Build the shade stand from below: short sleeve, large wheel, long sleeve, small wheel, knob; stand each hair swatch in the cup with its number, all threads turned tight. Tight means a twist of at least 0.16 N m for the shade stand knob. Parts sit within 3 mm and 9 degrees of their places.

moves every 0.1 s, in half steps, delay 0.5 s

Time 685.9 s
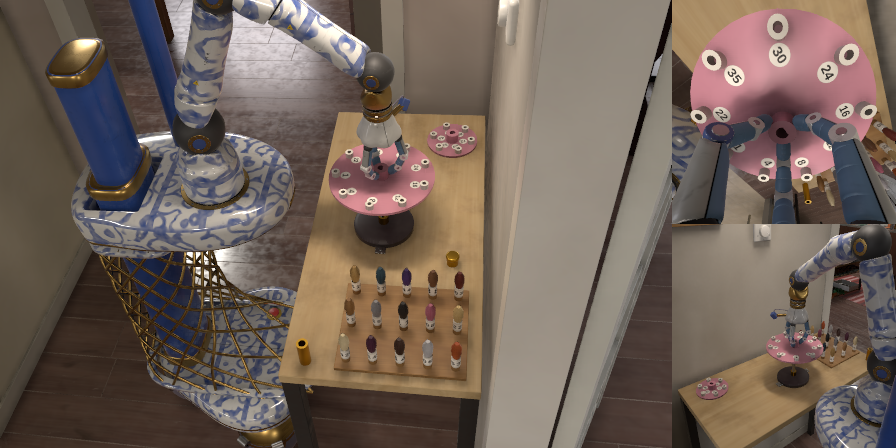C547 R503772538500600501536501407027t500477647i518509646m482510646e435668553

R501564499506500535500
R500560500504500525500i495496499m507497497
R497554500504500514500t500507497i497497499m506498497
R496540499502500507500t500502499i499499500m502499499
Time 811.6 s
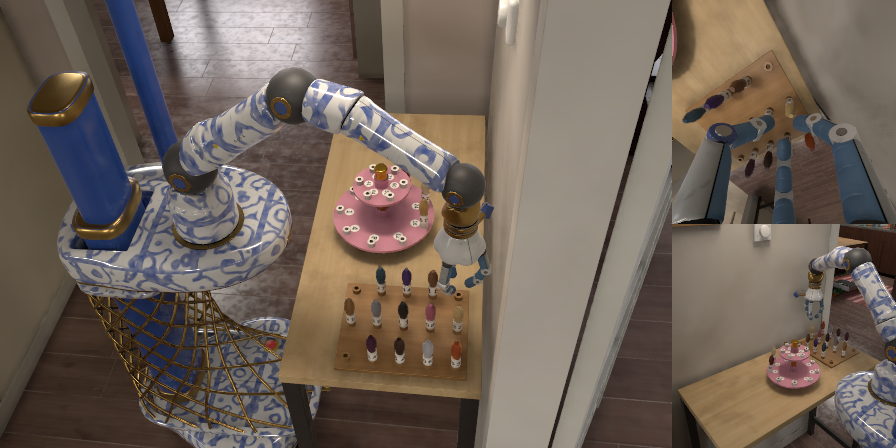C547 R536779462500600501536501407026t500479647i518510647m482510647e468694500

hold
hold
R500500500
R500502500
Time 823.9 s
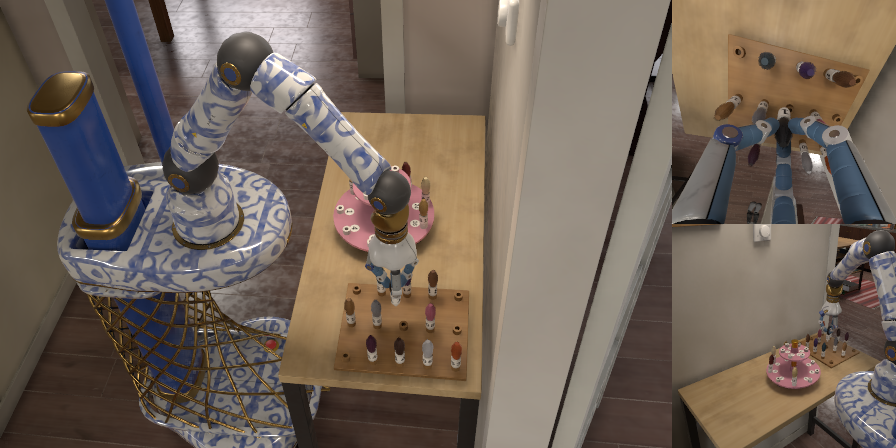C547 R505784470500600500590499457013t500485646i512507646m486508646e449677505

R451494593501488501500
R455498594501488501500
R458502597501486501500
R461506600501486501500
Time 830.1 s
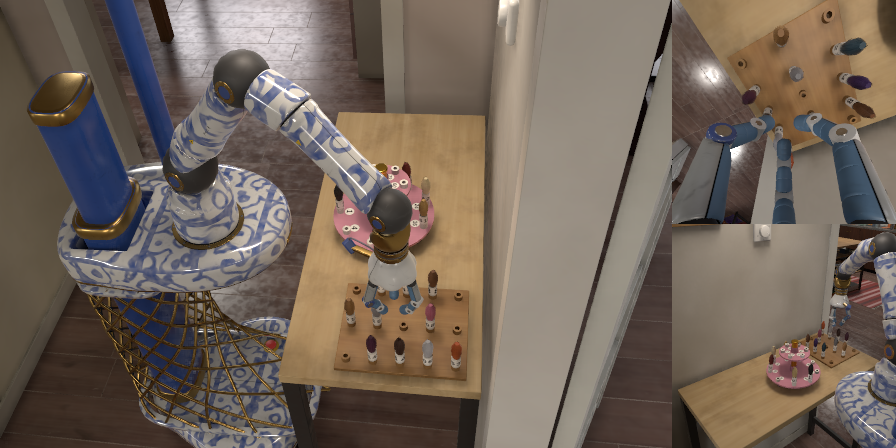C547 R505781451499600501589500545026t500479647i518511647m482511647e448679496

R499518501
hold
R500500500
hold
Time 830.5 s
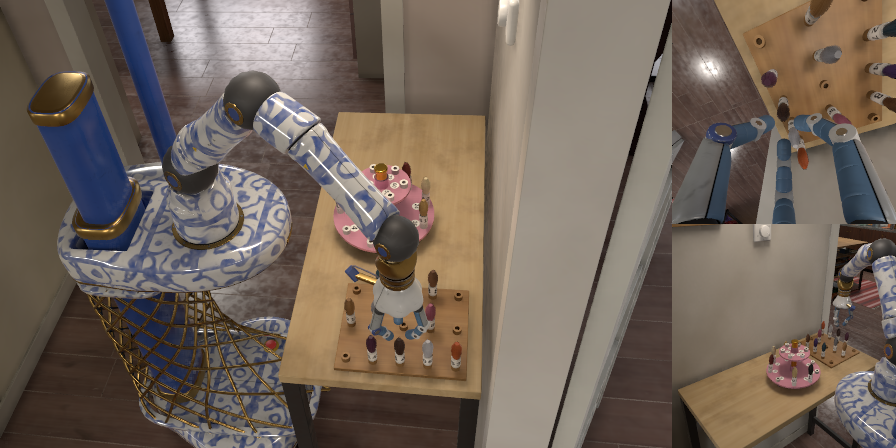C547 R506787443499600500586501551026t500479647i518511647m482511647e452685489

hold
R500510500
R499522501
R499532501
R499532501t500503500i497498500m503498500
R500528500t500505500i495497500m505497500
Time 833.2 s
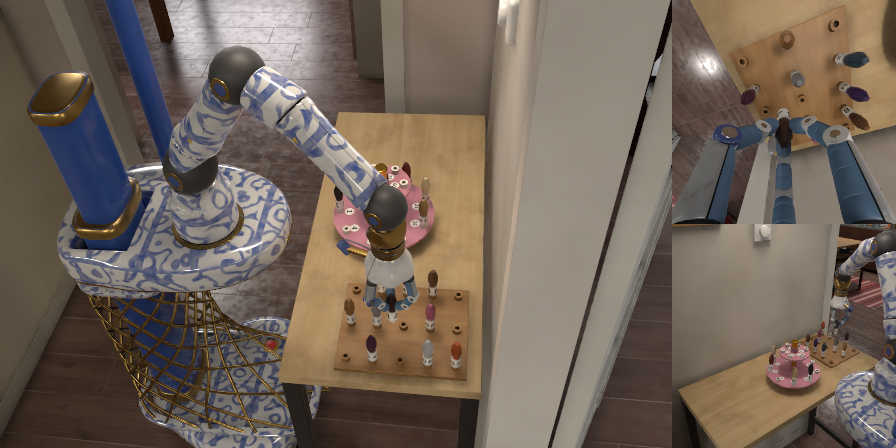C547 R503780458501600499584500554014t500485646i513508646m487507646e445676498

R470496602501496501500
R470496602
R468496601501496501500
R467496599
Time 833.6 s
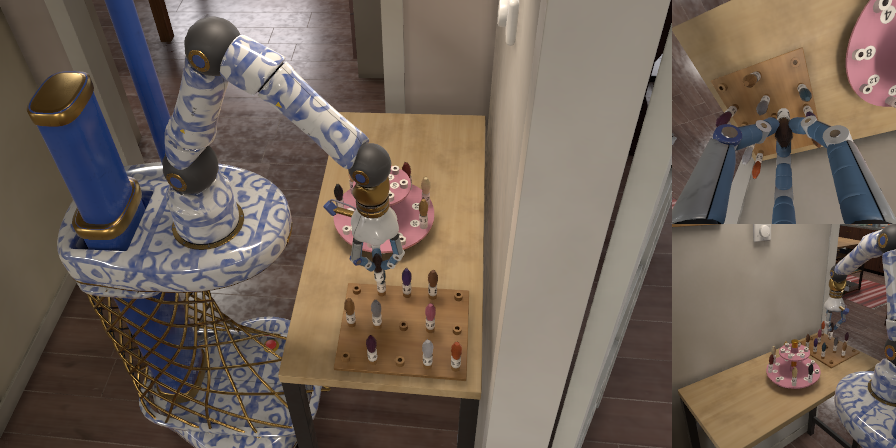C547 R497776479500600499583500555014t500485646i513508646m487507646e436669509

R467498597501496501500
R470502581
R475508564
R484528539503498500500
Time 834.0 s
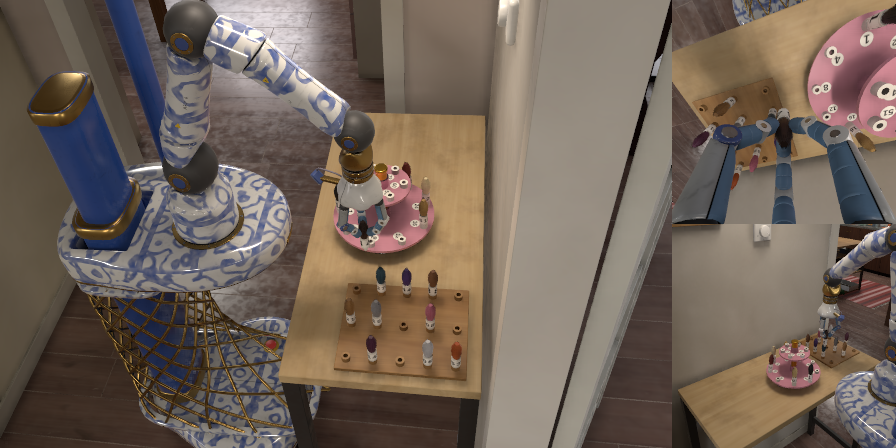C547 R491775500500600499582500558014t500485646i513508646m487507646e427666517

R491546519
R497544503
R499532499
R499516499
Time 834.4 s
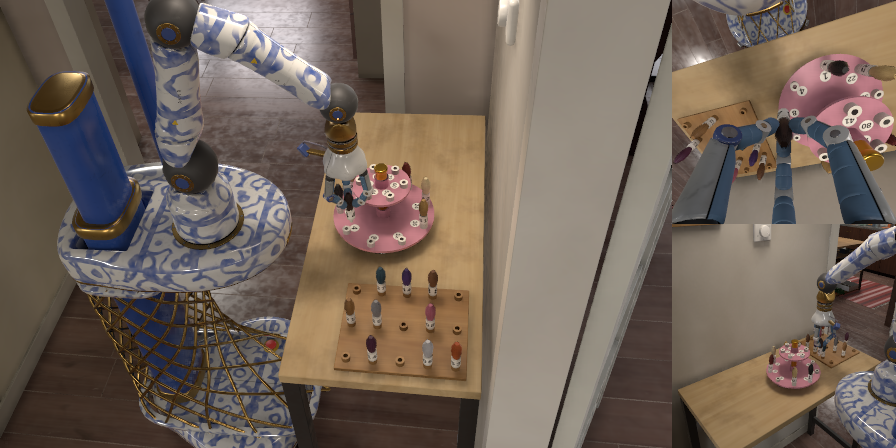C547 R484775520500600499580501560014t500485646i513508646m487507646e419664522

R500506500
hold
hold
R499506501501500501500
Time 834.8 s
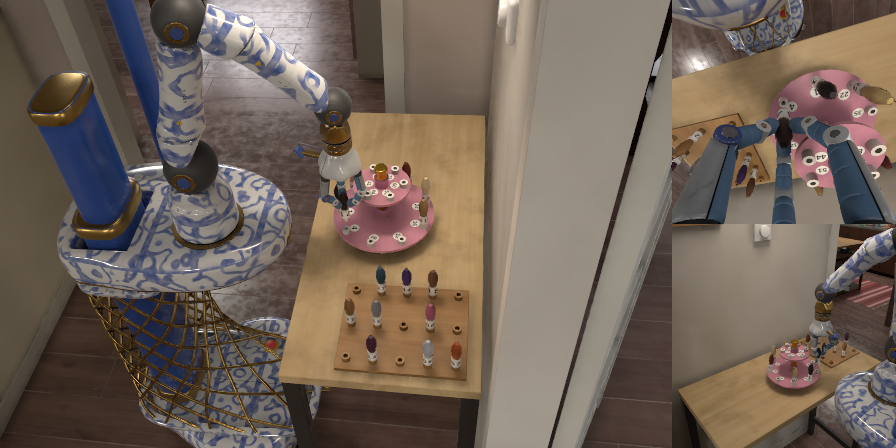C547 R482782525500600500580500560014t500485646i513508646m487507646e422665522

R499512501
R497518500
R497518500
R500518500
R501516501t500506497i492495496m508496496
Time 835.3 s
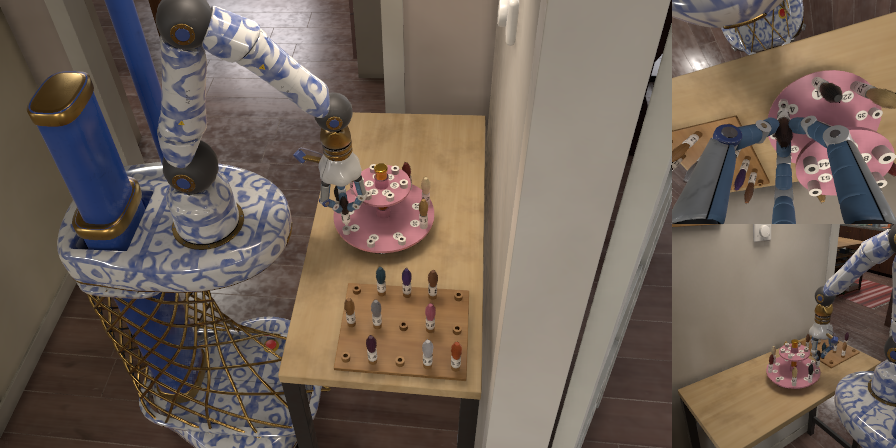C547 R482784525500600500580500560014t500485646i513508646m487507646e424665522

R500512500t500502499i497498499m503499499
R500506500t500499500i501500500m499500500
Rt500499500i501501500m499501500
Rt500498500i501501500m499501500
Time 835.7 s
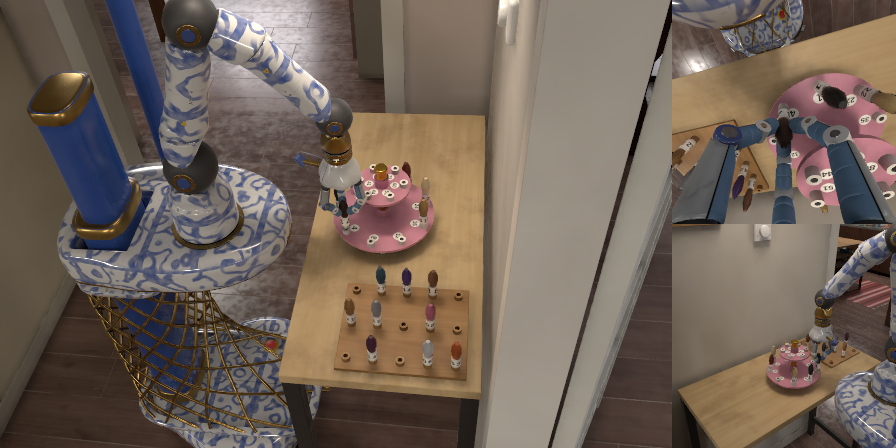C547 R481788525499600501580500560014t500485646i513508646m487507646e427666521

Rt500498500i502501500m498501500
Rt500497500i503502500m497502500
Ri504502500m497502500
Rt500498500
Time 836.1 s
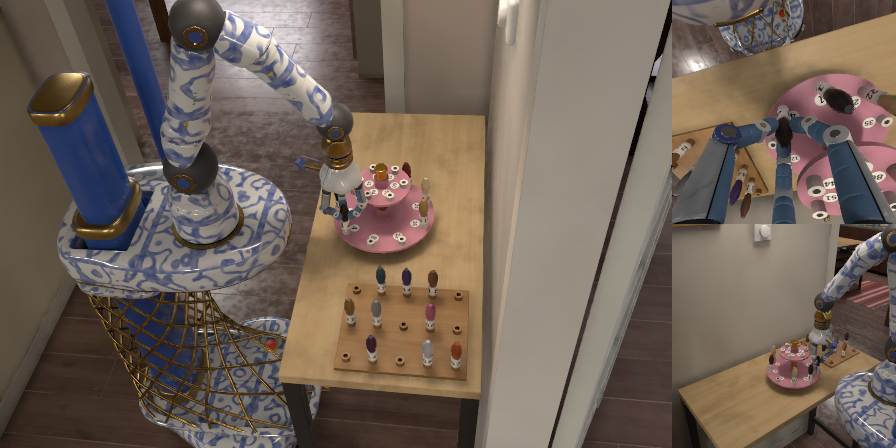C547 R481790525499600501580500560016t500484646i514508647m486508646e429666521

hold
R500494500t500499500m499501500
R500484500
R504466496500496500500
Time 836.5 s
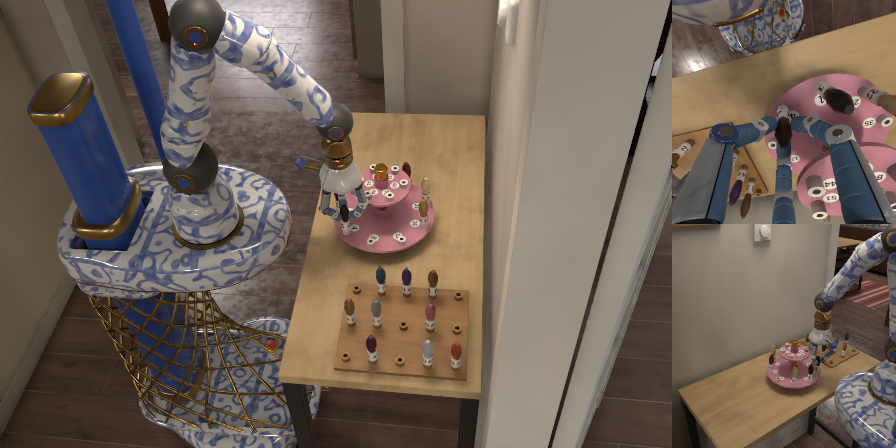C547 R481790525499600501580500560021t500481646i516509647m484509646e429666521

R511448488500490500500
R528446475500484500500
R549458458500482500500
R566478441500482500500
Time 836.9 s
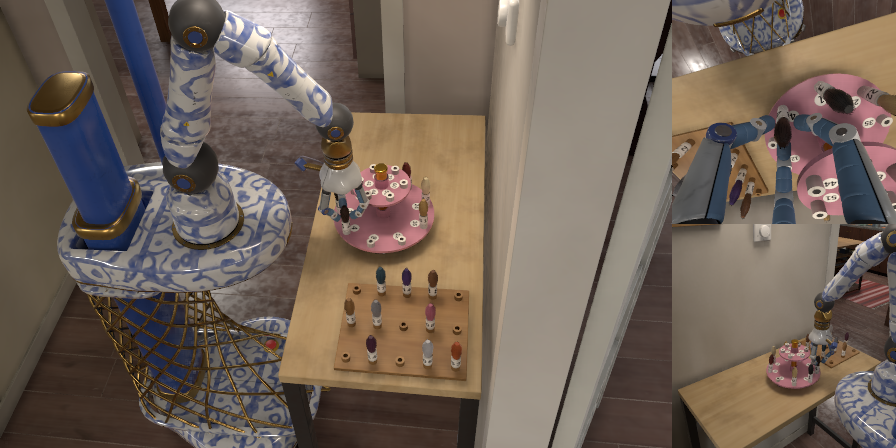C547 R481790525499600501580500560026t500479646i519511647m482510646e429666521

R573492434500480500500
R577502430499480499500
R577506430499480499500
R576506428499478499500
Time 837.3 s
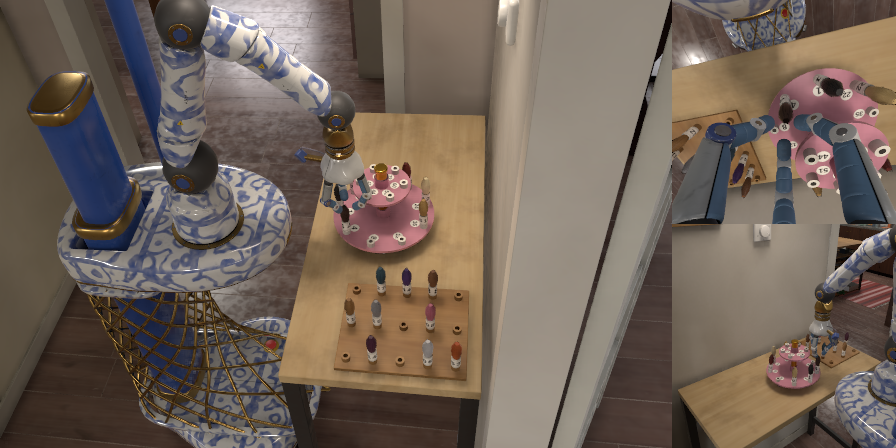C547 R484781523500600501576500565027t500479646i519511647m482511646e423665521

R576504428499478499500
R573502428499480499500
R572500430497480497500
R562502437498482496500
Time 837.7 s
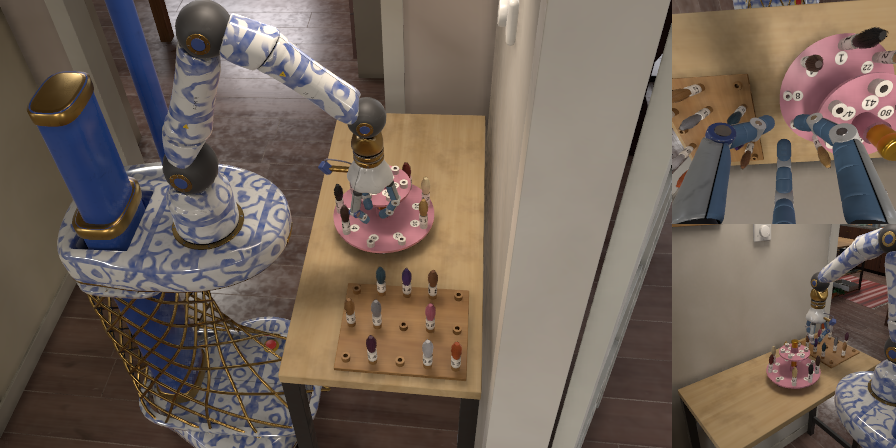C547 R499778510499600501566500575027t500479646i519511647m482511646e434668516

R548510449500486497500
R531526466499488499500
R515546484499488499500
R505550494499490499500
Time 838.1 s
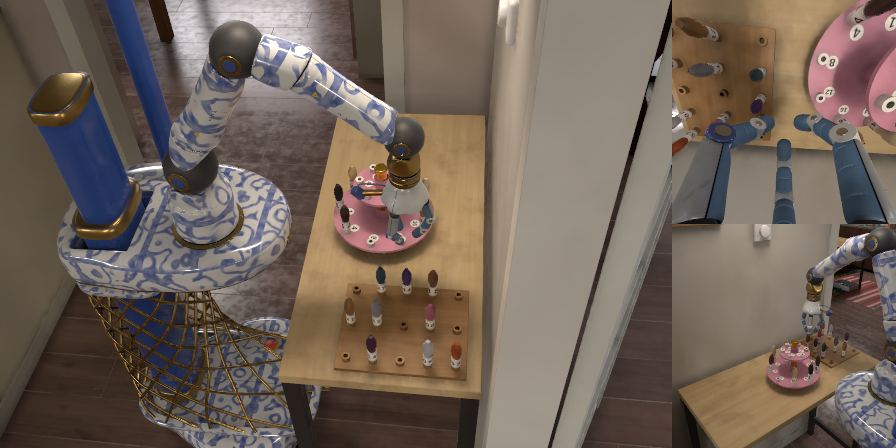C547 R515779495498600501553500585027t500479646i519511647m482511646e447675509

R501540499499494499500
R500524500
R499512501
hold
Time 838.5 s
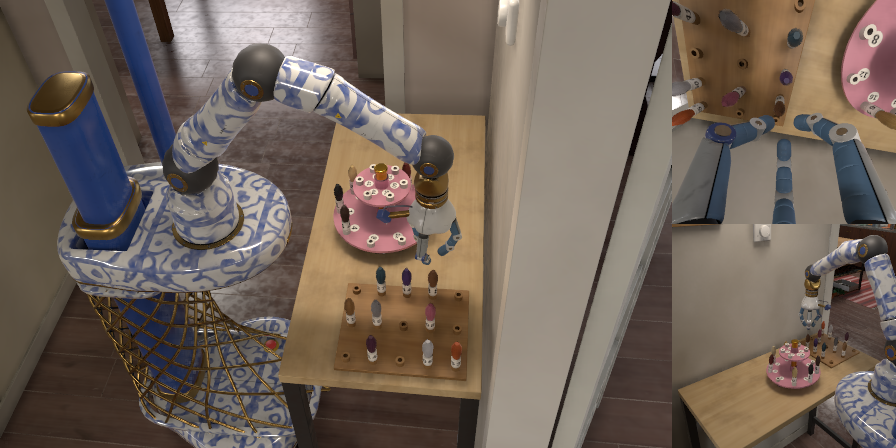C547 R525781484499600500543500590027t500479646i519511647m482511646e456682502

hold
hold
R499508499
R500520497
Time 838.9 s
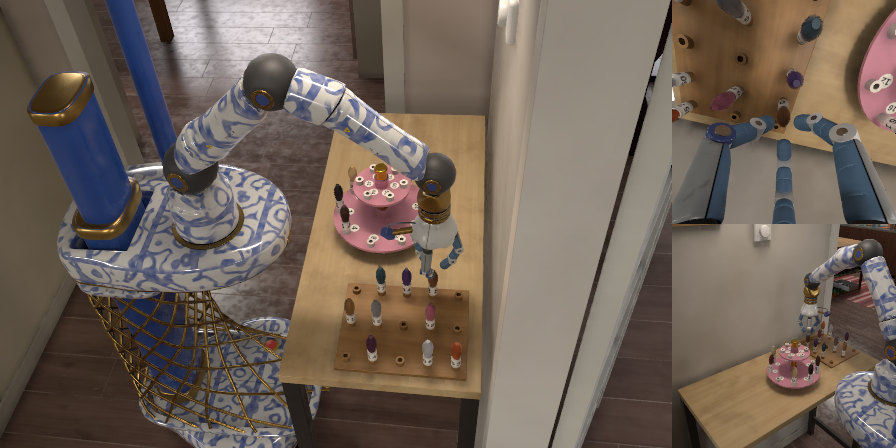C547 R526790483499600500539501592027t500479646i519511647m482511646e459685501

R500530497
R499532499t500502500i497498499m502499500
R499526499t500505500i495497499m504498500
R500518500i495497500m504498500
R500510500t500505500i496498500m504497500
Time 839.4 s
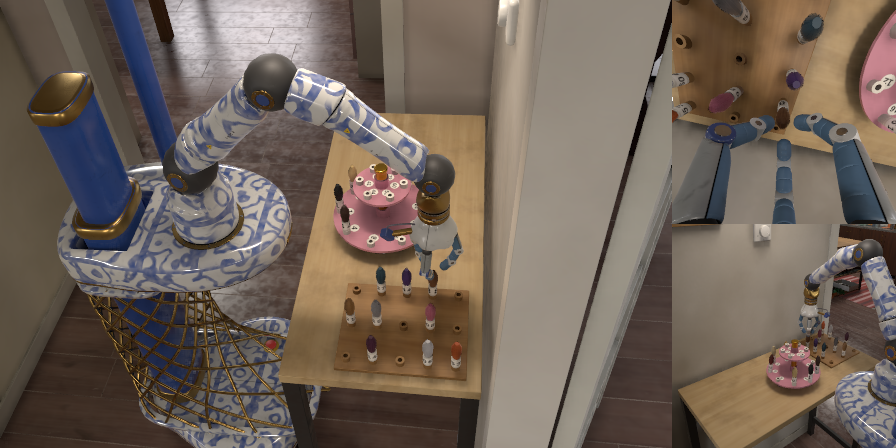C547 R526791483500600499539501592027t500479646i519511647m482511646e460685501

Rt500505500i496498500m504497500
Rt500499500i499500500m501500500
Rt500502498i495497497m505497497
Rt500506497i491494495m509495495
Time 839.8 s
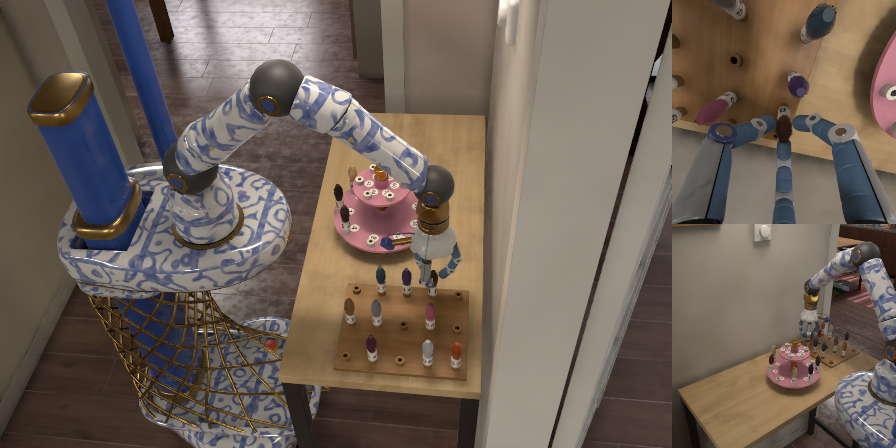C547 R526797482500600500539501592022t500481646i517509647m483510647e462688500

Rt500509496i489494494m511494494
R500498500
R500488500
R499476501
R491462510
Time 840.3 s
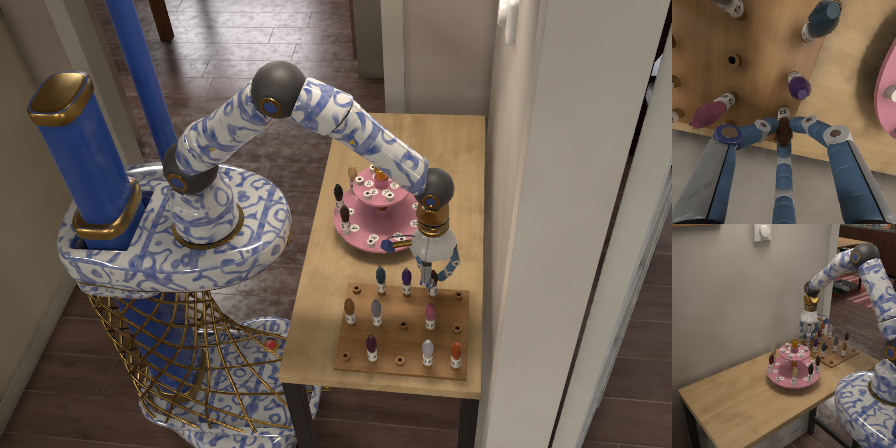C547 R526798482500600499539501592016t500484647i514508647m486508647e462688499

R478452521
R460454542
R442466561
R433482571
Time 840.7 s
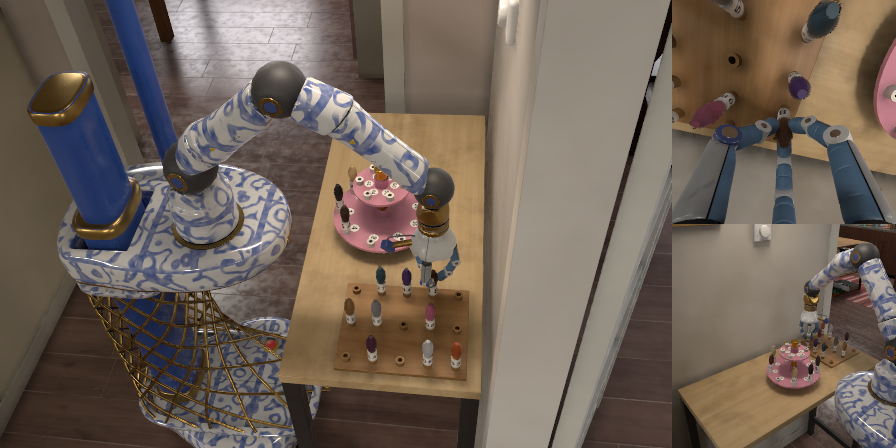C547 R526797482500600499539501592014t500485646i513507646m487508646e462688500

R429492573501500501500
R427498574
R429500573
R437488567
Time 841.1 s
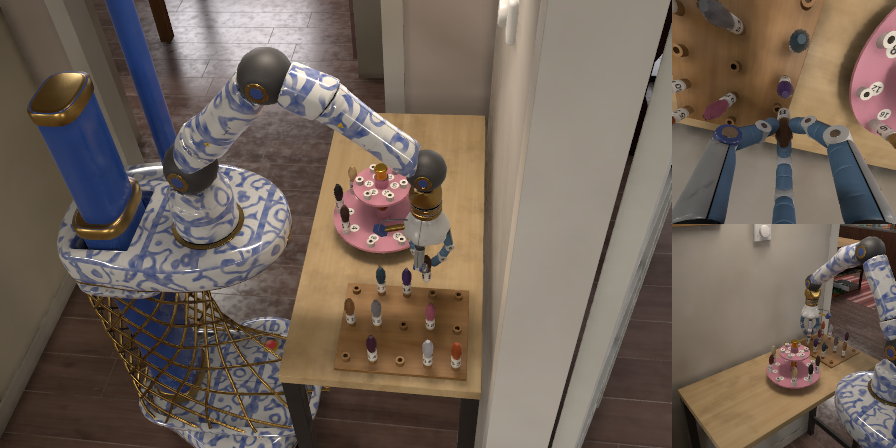C547 R521789487500600499539501592014t500485646i513507646m487508646e455681503

R449476554
R466476534
R482486516
R495504506
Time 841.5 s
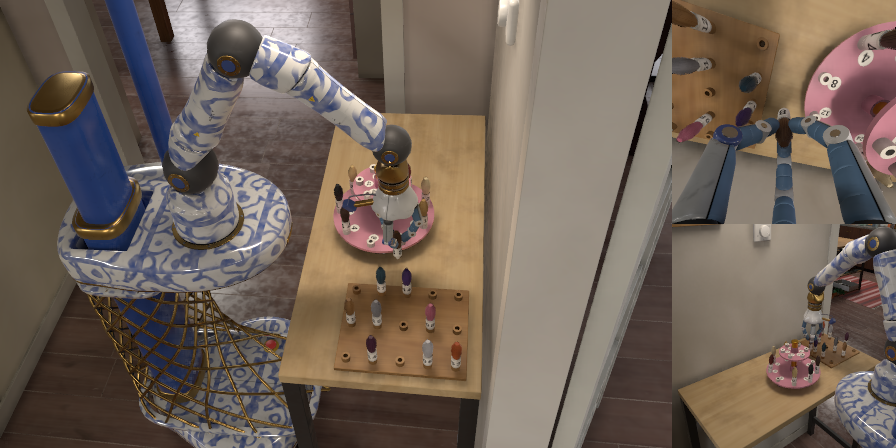C547 R507786502500600499539500592014t500485646i513507646m487508646e444673511

R499514501
R500514500
R501506499
hold
